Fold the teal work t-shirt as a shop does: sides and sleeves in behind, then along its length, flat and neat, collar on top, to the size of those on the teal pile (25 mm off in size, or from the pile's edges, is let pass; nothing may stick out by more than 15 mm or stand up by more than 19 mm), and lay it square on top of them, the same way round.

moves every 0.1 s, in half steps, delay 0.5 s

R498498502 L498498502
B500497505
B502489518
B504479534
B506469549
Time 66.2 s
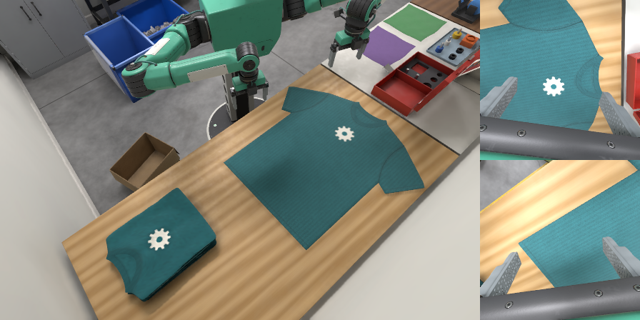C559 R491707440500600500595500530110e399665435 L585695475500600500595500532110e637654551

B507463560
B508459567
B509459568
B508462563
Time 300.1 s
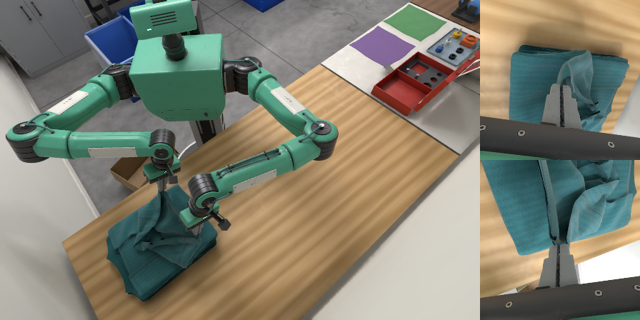C559 R411720358473594479427466441002e334658370 L446721318474594478427466440002e541676374

R457498489498508500500 L445498481500508500500e443502475 B491505522
R458498494500508500500 L445498481498508500500e445504477 B491504522
R458498494500508500500 L445498483498508502500e445504477 B491504521
R458498492500508500500 L447498483500508502500 B492504520
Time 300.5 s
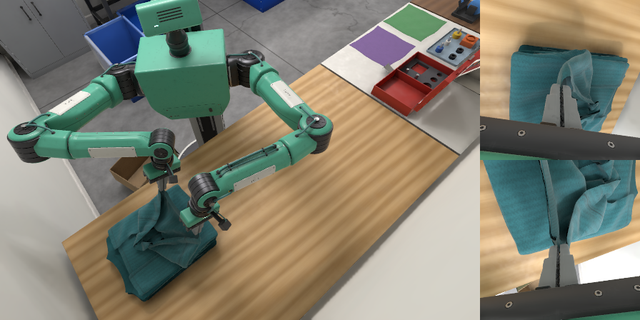C559 R411720358474594479427466441002e333659370 L446721318474594478427466441002e538676380

R460498492500508500500 L451498483500508500500 B493504519
R464498492500508502500 L455500483498506500500 B493503518
R466498494500506502500 L459498486498506500500 B493503517
R468498494500506500500 L461496488498506500500 B493503516
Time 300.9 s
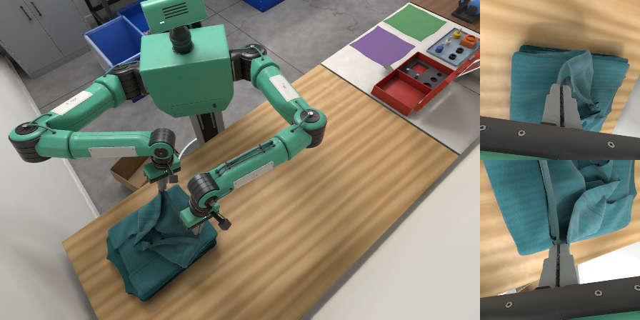C559 R411720358473594478427466441002e334660371 L446721318474594478427466441002e535676386

R470498494500506500500 L463496488498506500500 B494503515
R474498496500506500500 L465498488500506500500 B494503514
R476498497500506500500 L469498490500504502500 B495503513
R478498497 L472498492498504502500e469498490 B496502511
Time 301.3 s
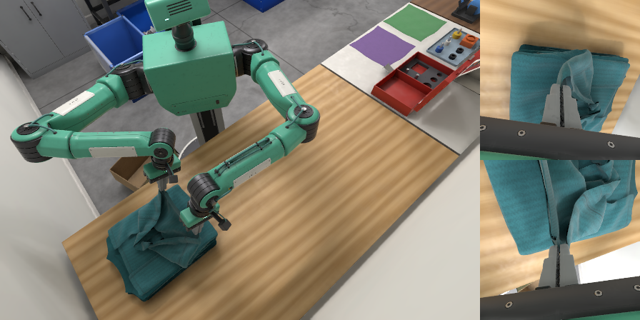C559 R411720358473594478427466441002e334661372 L446721318474594478427466440002e531677391

R482498497500504502500 L476496493498504500500 B496502510
R484498497 L478496493 B496502509
R486498499498504500500 L482498497500502500500 B497501508
R490496499e490498505 L488498497 B498501506
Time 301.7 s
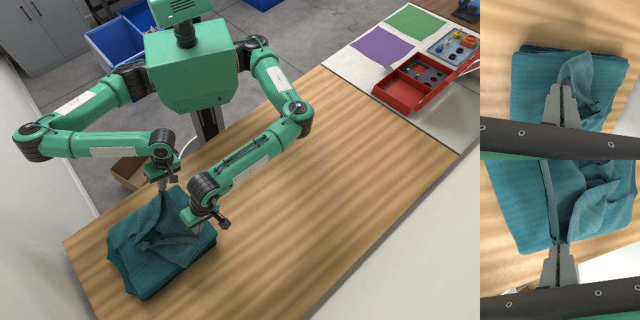C559 R411720358474594478427466441002e334663373 L446721318474594478427466441002e527677395

R492498500500502500500e494496504 L488498497500502500500 B498501505
R496498502 L494498498 B498501503
R498498502 L498498502
hold
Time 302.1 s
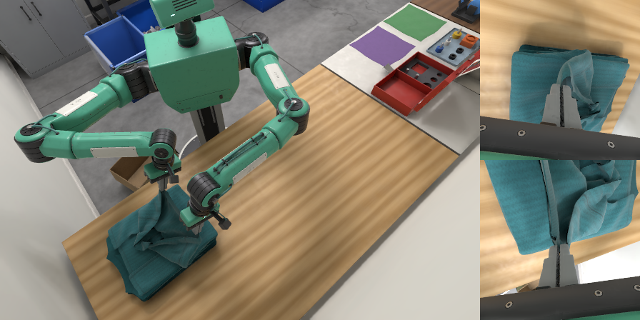C559 R412720358473594479427466440002e334663374 L446721318474594478428466440002e524677398

R500498502
hold
L502496502
hold
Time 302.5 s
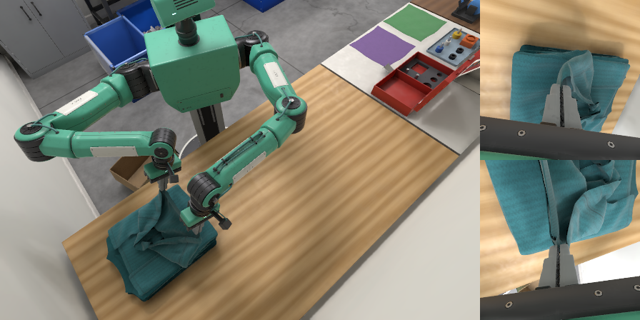C559 R412720358474594478427466441002e334663374 L447721318474594478428466440002e523677400

hold
hold
hold
R508498508 L508498508
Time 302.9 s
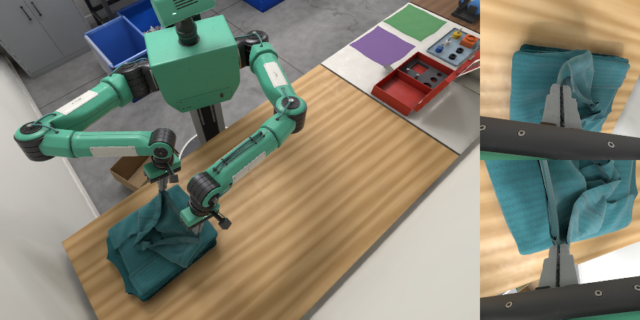C559 R411720358474594478427466441002e334663375 L446721319474594478428466440002e523677400

R517498515498500502500 L515498515498500502500
R527498524 L527498522
R534498530498500504500 L534498528498500504500
R542500537498500504500e551482483 L538500534
R546500541498500504500e561460490 L542500537498500504500
R546500543498502504500e565462490 L546502537498500504500
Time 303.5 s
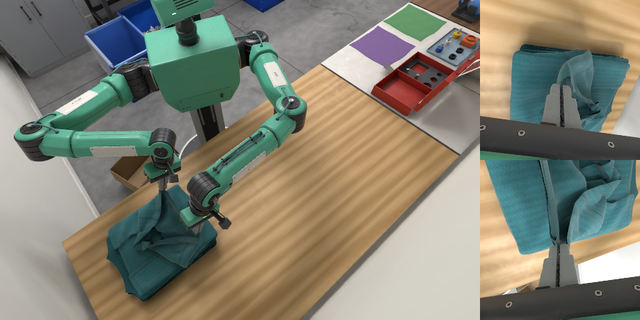C559 R412720359474594478427466441002e334663374 L447721319474594478428466440002e523677400

R548500541498502504500e565476488 L546502539498502504500
R548504541498500504500 L546504539498502504500
R546504539498500504500 L544506537498500504500
R546504539498500504500 L544504537498500504500e552506531
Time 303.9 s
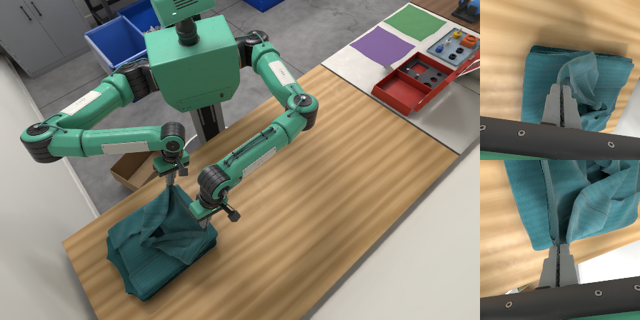C559 R419721364472593477428463441002e343660371 L453721324472593476428463441002e534678403

R546504541496500504500 L542504537498502504500e548504531
R544506541 L544506537498500504500
R544508541498500502500 L544510539498500502500
R546512539e570490502 L544512539498500502500
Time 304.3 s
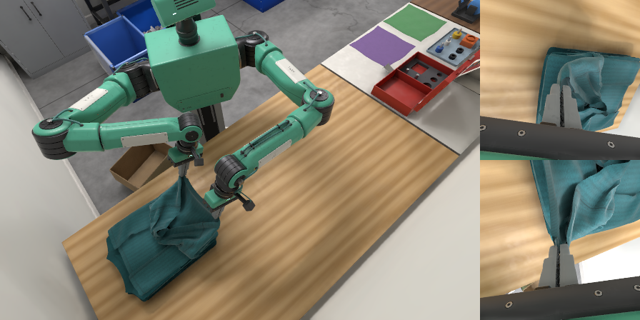C559 R429721373469592475429460442002e357654369 L462722332469592475429460442002e547680409

R546516539498500502500e575470512 L544516537498500502500
R544518539e573476514 L544518537498500502500
R544520539498500502500 L544518537498500502500
R542522537 L542522537498500502500
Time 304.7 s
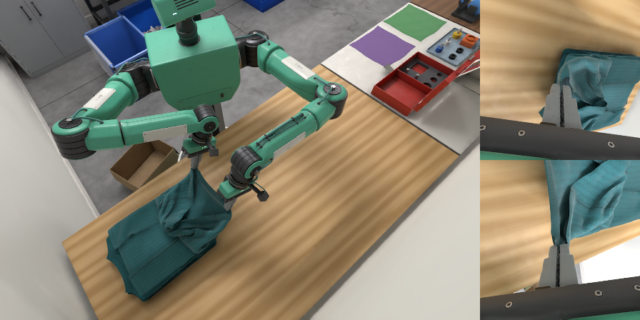C559 R439723381467590473430457443002e372652367 L472724339467590473430457443002e558681416

R540524536498500502500 L540524534
R540524536498500502500 L540524534498500502500
R540526536 L540524534
R538528536 L538526534
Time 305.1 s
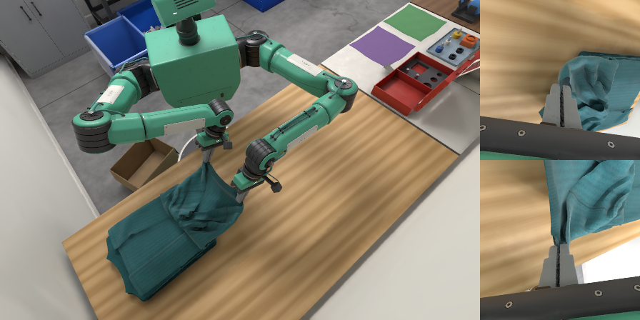C559 R449726389465589472431455444002e388648369 L481727347465589472431455444002e569684425

R536530534500500500500 L536528532e528508540
R536532532e557524513 L536532530
R536534532 L536532530
R536536532 L534534530
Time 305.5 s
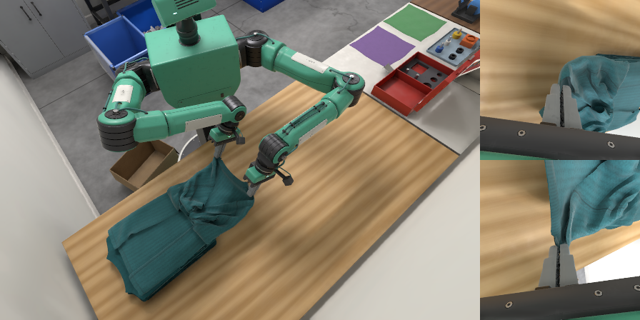C559 R459731396464588471431453444002e403650371 L491733355464589470431453444002e578688435

R532542532 L532540530
R532540528 L530540528
R530542528 L530542528
R528542528e543550513 L529542526
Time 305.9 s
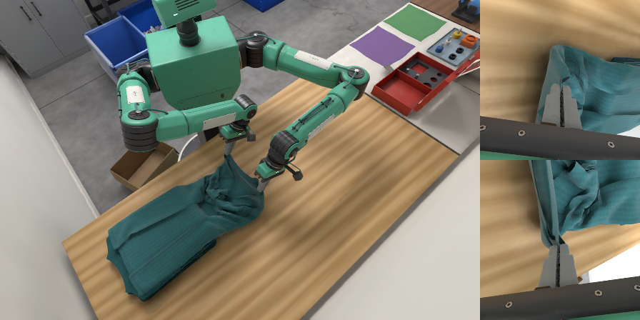C559 R467738404463588471432453444002e415655373 L499739362464588470431453444002e584691444

R527544526e537552510 L527542524
R523542521e535540514 L523540519
R517538517e529530514 L519536517
R511528513e521524511 L511528515
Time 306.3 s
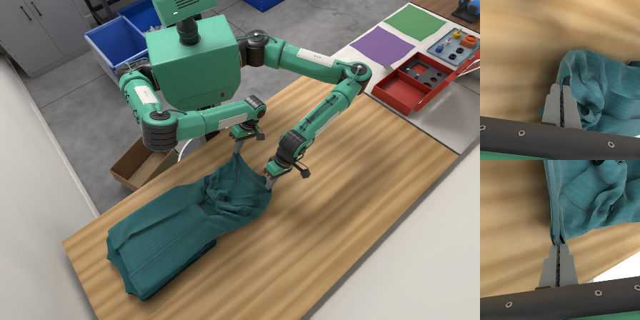C559 R476747410463588471431453444002e427661377 L507748368464588470431453444002e589694453

R507520510e514518507 L508520508
Re508508504 L502508504
L500500502
hold
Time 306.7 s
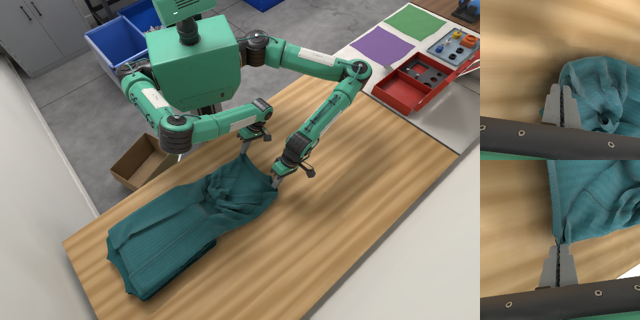C559 R482757415463588471431453444002e435670380 L513757373464588470431453444002e592698460

hold
R498500502
hold
hold
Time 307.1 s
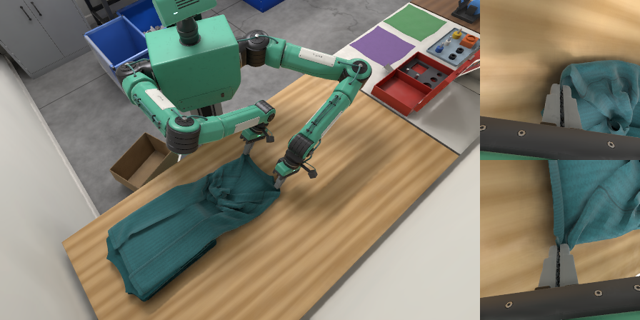C559 R484762417463588471431453444002e438673381 L516762375464588470431453445002e592699463

R498500502 L498500502
R500504504 L500504502
R502506504 L502506502500500502500
R502506504 L502506504
R500506504 L500504504
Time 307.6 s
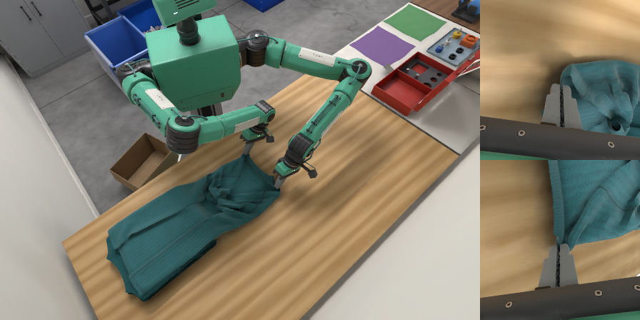C559 R484762417463588471431453444002e438673381 L516762375464588471431453444002e592700463

R500506504498498500500 L500504502
R500506504 L500504502
R500506504500500500500 L502504504
R500504504 L500502502
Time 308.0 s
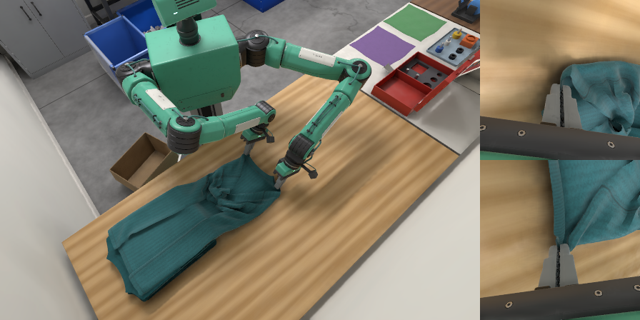C559 R485763418463588471431453444002e439674382 L516763375463588471432453444002e592700463

hold
hold
L498498502
R498498502500500500514 L500498502500500500514
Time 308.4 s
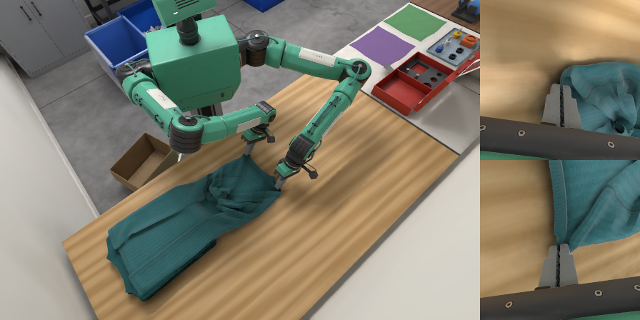C559 R485764418463588470432452444002e440675383 L517765376463588471432453444002e593701464

R502492504500500498500 L504492506
R506484508502500496500 L507484510500498498500
R513478517504500492500 L515476519500498494500
R519472523509500488514 L523472523502500492514
R511458519507500484500 L519458517506502492500
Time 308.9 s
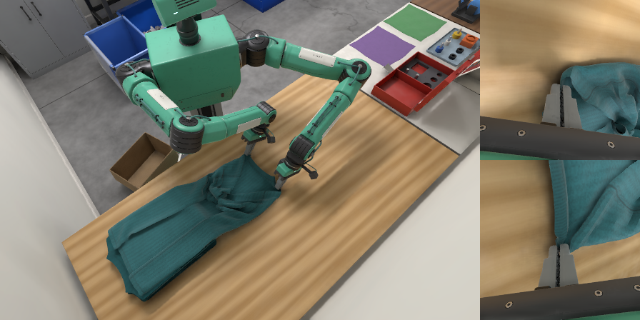C559 R485765418463588470432453444002e441675383 L517765376463588471432453444002e593701464

R498442508501500482500 L506442504508500492500
R488430497499500480500 L492428496507500490500
R482426491497500480500 L488422493507500490500
R481430489495498480500 L488426493506500492500e492464469
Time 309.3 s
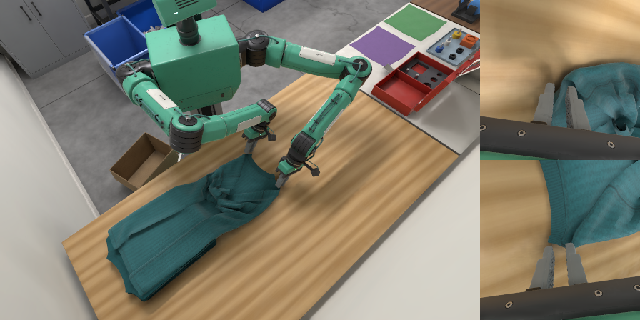C559 R487762420466590471431455444016e441674383 L519763378465589470431454444016e594699467

R481436487495498482540 L488434491504500494540
R481442481493498486540 L487440487502500494540
R479444477491498485540 L481444483500500494540
R473446474489498485537 L475446481498500496530
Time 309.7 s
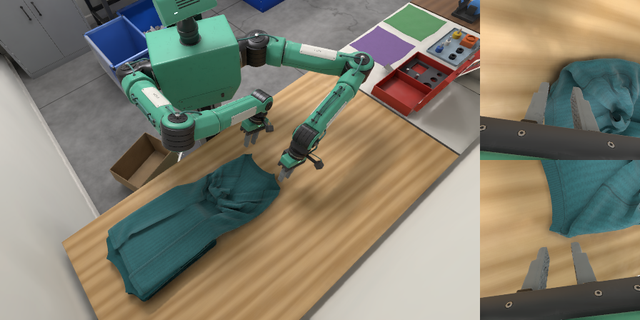C559 R488751422478594474426466442030e434667380 L521751379470592475429461442030e594694466

R470446472489500485500 L473448478498500496500
R468448468487500485500 L471448476498500496500
R466450466487498485500 L465450474500500496500
R462452464489498487500 L462452470500500496500e471468450
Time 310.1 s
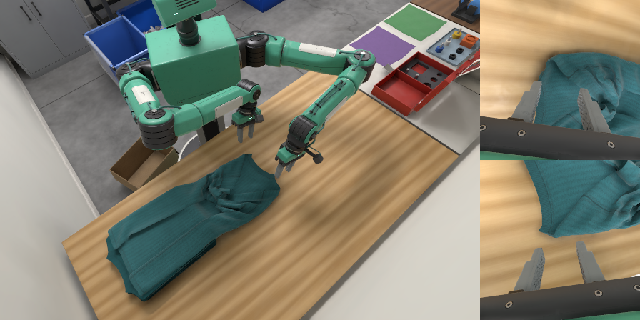C559 R484737419491595469422474443053e423658376 L519737377475594478427466441060e592687460

R460452462489498487500 L460454468498500496500
R458454458489498485500 L456456463498500496500
R457458455489498485500 L452458461498500496500
R453460451489498485500 L448460459498500496500
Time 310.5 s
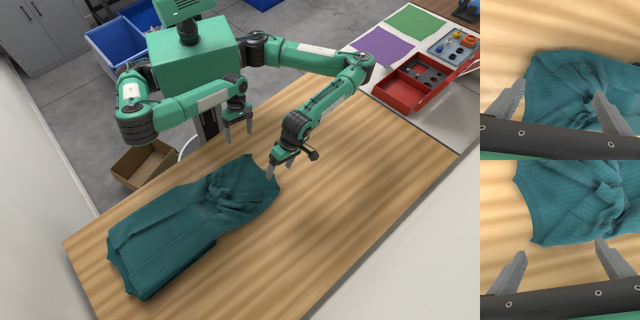C559 R479725412502592461420478444090e411649374 L514726372478595477426468441090e588683452

R451460449487498485500 L446462459498500496500
R449462445487498485500 L445466455498500494500e445472443
R447466443489498485500 L443470453e441472444
R449472445491498487500 L445474455498500496500
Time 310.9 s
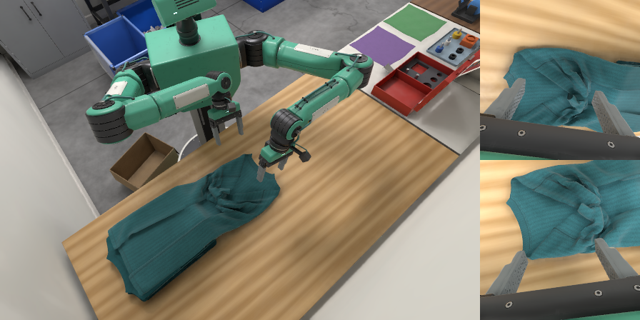C559 R470715403513588453419482444090e394643372 L506716365480595477425470441090e582676442

R453476451491500489500 L448478459
R464482462492500492500 L460484470498500498500
R476488473494500494500 L473490478
R489494485496500496500 L487494489
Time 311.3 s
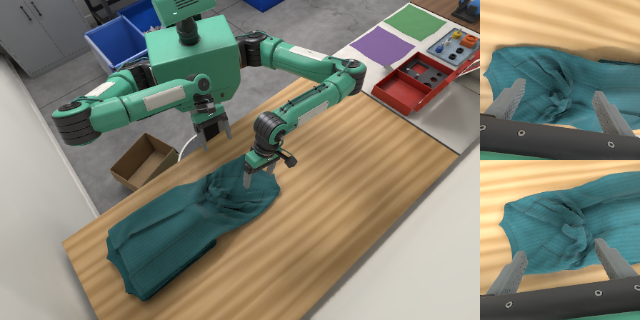C559 R460707392523581446418486445090e373643372 L495708355484596476424472441090e571670430

hold
hold
R502498504
hold
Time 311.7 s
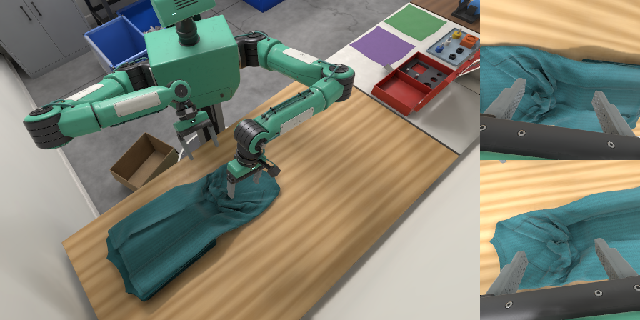C559 R450702381530575441417490445090e352647373 L484704346486596476423474441090e560666420

hold
hold
R502498502
L502498504
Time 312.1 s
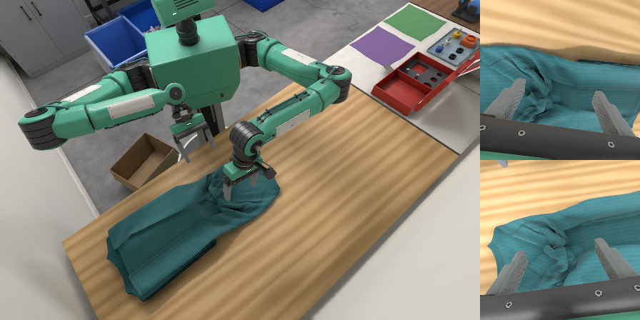C559 R449702379531574440417490445090e348649374 L482703344486596475423474441090e558666419

hold
hold
hold
R500502502500496502492
R500506502500492504500
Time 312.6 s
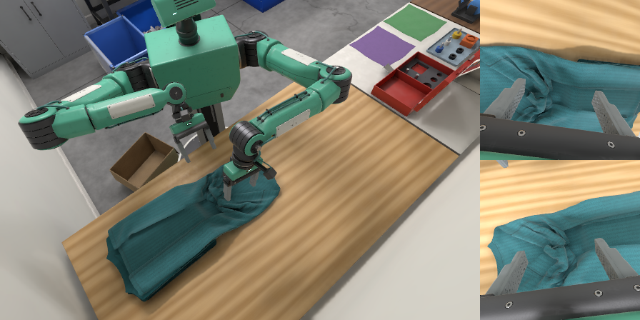C559 R449701379531574440417490445090e348649374 L482703344486596475423474442090e558666419

R500510502502486506492
R500512502502482508500
R500516502501478510492e484510501
R502518502501474512500
R502518502501474512492
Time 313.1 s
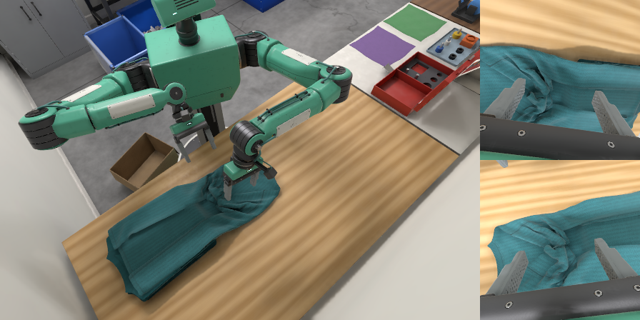C559 R449702379531574440418490444083e348649374 L483703344486596475423474441090e558666419

R500520502501474512500
R500520502501474512492
R500518502501474512500
R500518504501474512492
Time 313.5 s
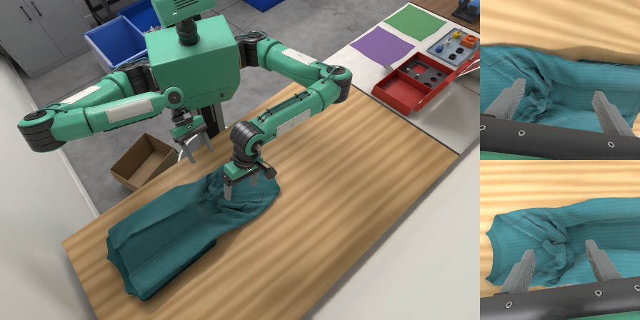C559 R449705378534576445426486434067e345651374 L482703344486596475423474442090e558666419

R500518502501474512500
R500520502503474512497
R500520502501474512500e494510500
R500520502501474512500e496506500
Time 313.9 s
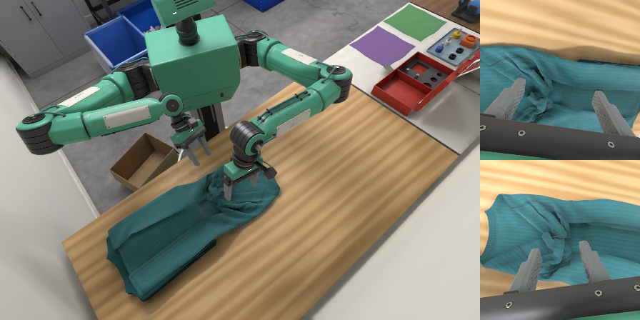C559 R449709378537580453442480421051e342654374 L483703344486596475423474442090e558666419

R500518502501474512500
R500518502501474512500
R498520502501474512500
R498520502503474512500
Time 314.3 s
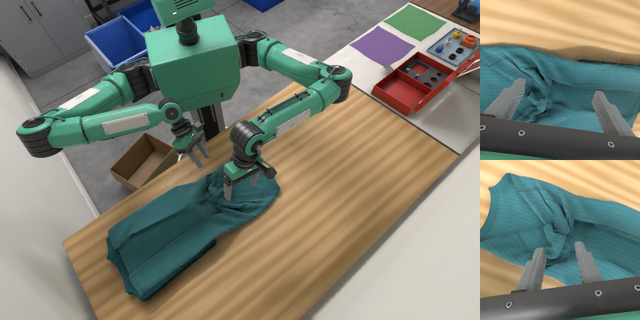C559 R449714378537585462461477411040e340658373 L483703344486596475423474442090e558666419

R498518502501474512500
R500518502501474512500
R500518502501474512500
R498518500501474512500 L500498502
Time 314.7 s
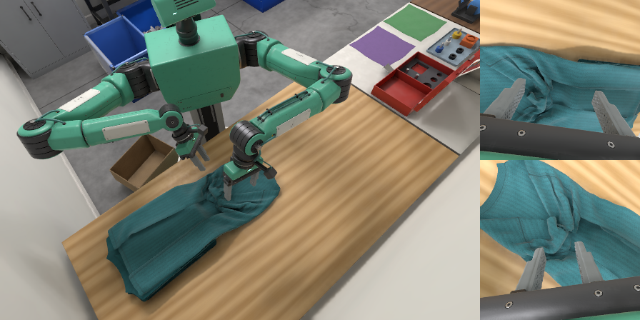C559 R449718378536588470482475405040e340659373 L483703344486596475423474442090e558666419

R498520502501474512500
R498520502501474512500e514500495
R496520502501474514500e514502493
R496518500501476512500e514508493
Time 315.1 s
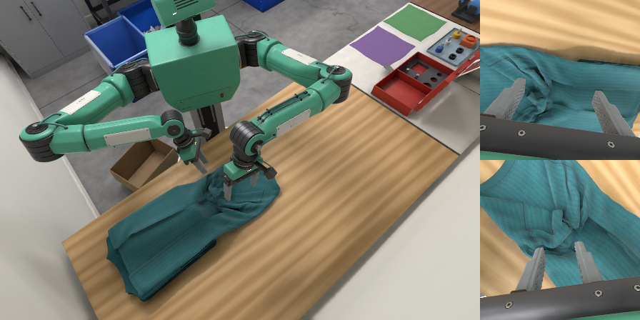C559 R449723378533592478503476403040e340661372 L482703344486596475423474442090e558666419

R498518500501476512500
R498518500501474512500
R498518500501474512500
R496518502501474512500
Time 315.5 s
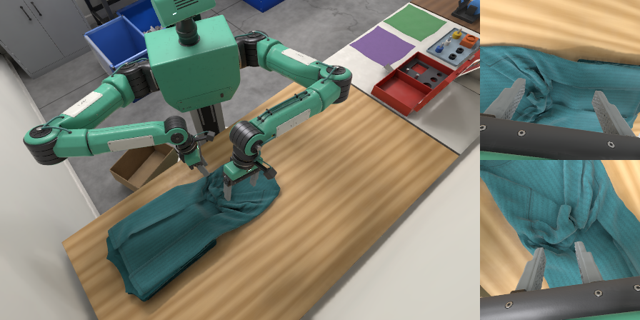C559 R448728378528595486524479405040e342663371 L482703344486596475423474442090e558666419

R496518502501474512500
R496518500501474512500
R496518500501474514500
R498518500501474514500
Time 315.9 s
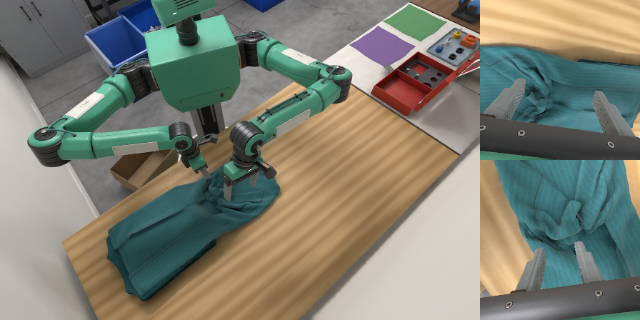C559 R448732377521597492544483412040e346664369 L482703344486596475423474442090e558666419

R498518500501474512500
R496516498501478510500
R496514500501480510500
R498510502502484508500e516500495
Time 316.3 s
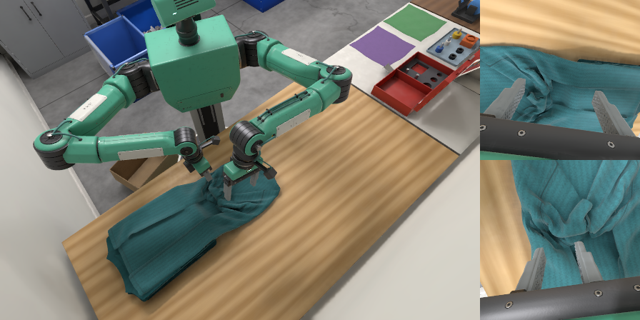C559 R447736377513599496562489422040e349666367 L482703344486596475423474442090e558666419

R498506502500490504500e512496499
R500502500500496502500
hold
R500498502
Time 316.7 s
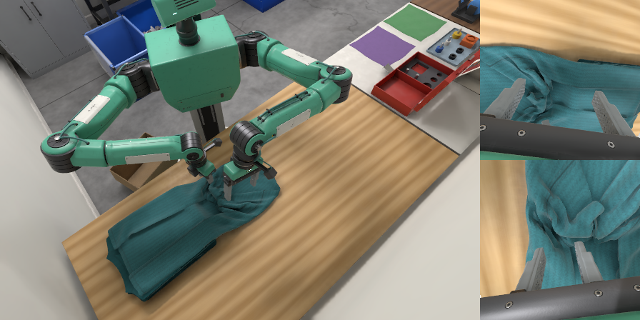C559 R446740376504600499576496435040e354667366 L483703344486596475423474441090e558666419

hold
R502498502498500500496
R510498505
R521498509500498500500
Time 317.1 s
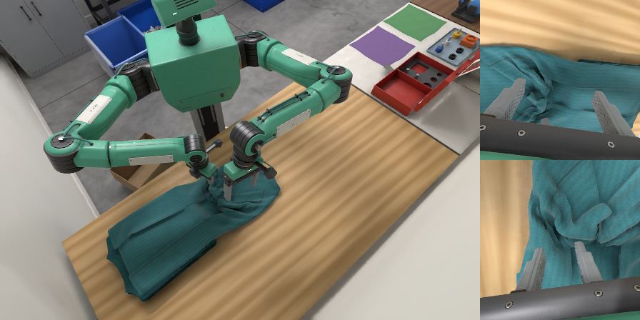C559 R446742376500600500581500442040e356667365 L483703344486596475423474442090e558666419

R537500512500496500500
R549502515500494500500
R555504515500492500500
R555506515500492500500
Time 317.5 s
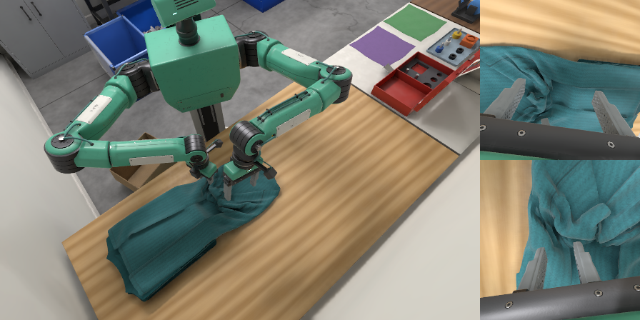C559 R446742376500600500581500442036e356667365 L482703344486596475423474441090e558666419

R551510511498492500500
R544514507498494500500
R536520504500494498500
R530528500500496498500e530518496
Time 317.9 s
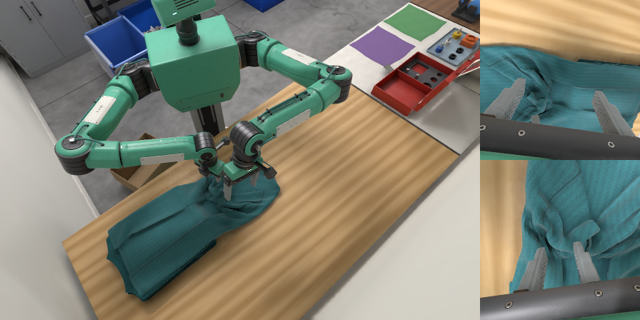C559 R455743379500600500583500444036e364667364 L483703344486596475423474441090e558666419

R522542497e526524496
R514552499e522532495
R506552500e518528497
R500542500e508526496
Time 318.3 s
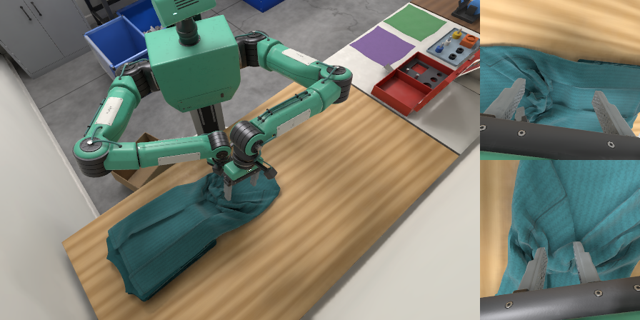C559 R466745380499600499586500449036e377669362 L483703344486596475423474442090e558666419

R498532502e506520498
R498522502e502518498
R500510502e500514498
Re504502500
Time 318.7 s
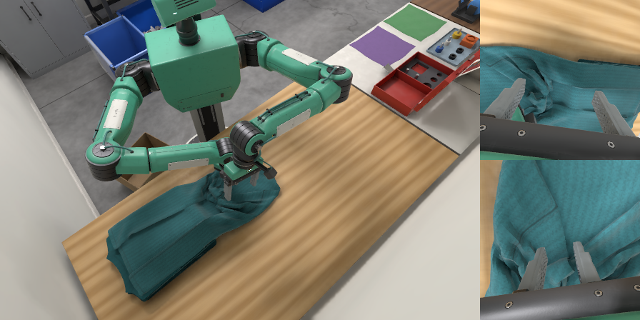C559 R470755380500600500587500450036e383674361 L483703344486596475423474442090e558666419

hold
hold
hold
R498502502
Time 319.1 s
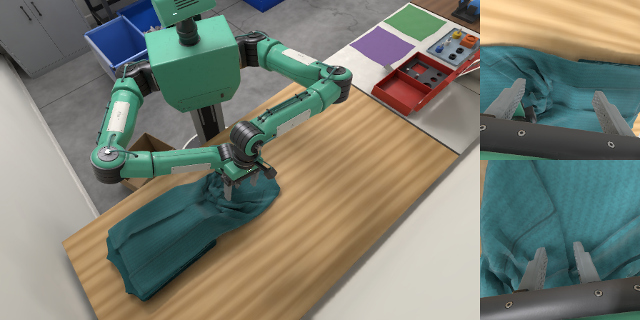C559 R470762380500600500587500450036e384678361 L483703344486596475423474442090e558666419

R498506502
R498508502
R500508502
R500508502
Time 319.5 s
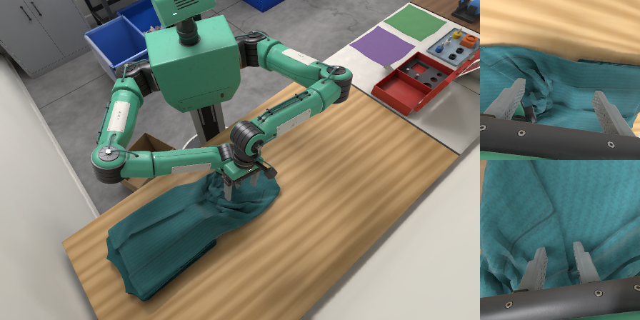C559 R470762380500600499587500450036e384678361 L483703344486596475423474441090e558666419

R500508502
R500508502
R498506502
R498506502
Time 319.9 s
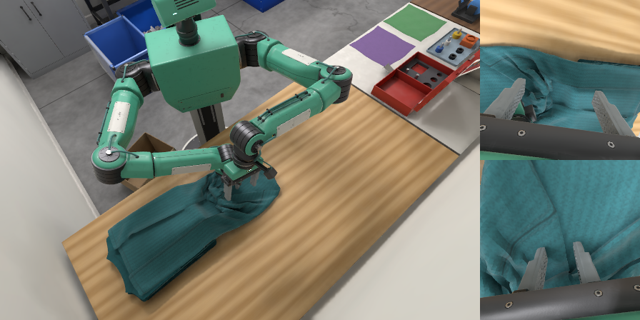C559 R470764380500600500587500450036e384678361 L483703344486596475423474442090e558666419

R498508502
R500508502
R500498502
hold
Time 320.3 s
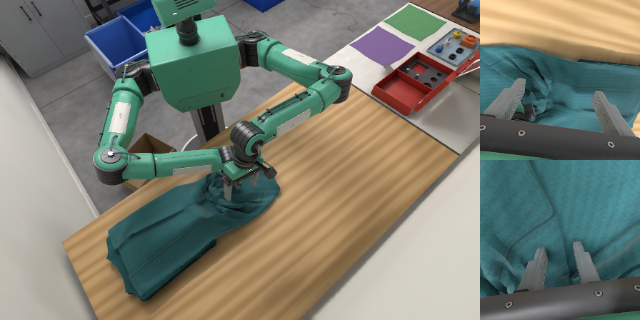C559 R470766380500600500587500450036e385680361 L483703344486596475423474442090e558666419

hold
hold
hold
hold
